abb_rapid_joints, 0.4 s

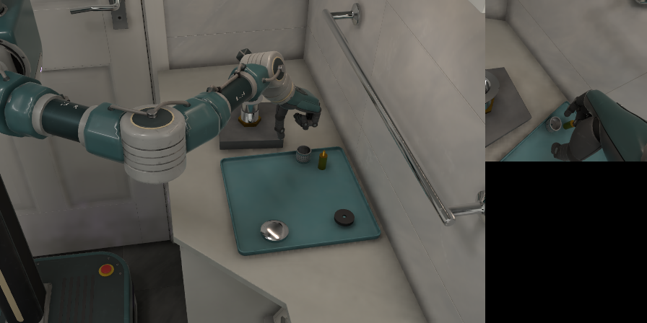R joints 93 37 -99 89 70 -52 39, 650 -67 103, -1 0 -100, 93 36 -1, 34, tips 15 12 125, 15 77 126, 6 43 74, -10 40 66, -21 39 59. Torso joints 627. Base. Camera 378 -1001 879, 12 73 -67, 99 -15 1
MoveAbsJ [93.3,36.8,-99.3,88.9,70.2,-52.4,39.4], vmax, fine, tool0;
g_MoveTo 33.5;
Set_thumb [15.2,11.8,124.7];
Set_index [15.4,77.5,125.5];
Set_middle [6.0,43.3,74.3];
Set_ring [-9.5,40.2,66.0];
Set_little [-21.4,39.0,59.2];
Set_torso [627.0];
Set_base [0.0,0.0,0.0];

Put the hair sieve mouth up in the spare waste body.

MoveAbsJ [90.3,33.3,-98.9,80.8,71.2,-48.9,33.8], vmax, fine, tool0;
g_MoveTo 31.1;
Set_thumb [15.3,15.1,124.6];
Set_index [15.4,78.6,125.6];
Set_middle [6.0,43.8,75.0];
Set_ring [-10.1,40.3,66.9];
Set_little [-21.4,39.3,60.2];
Set_base [0.0,-0.2,0.0];
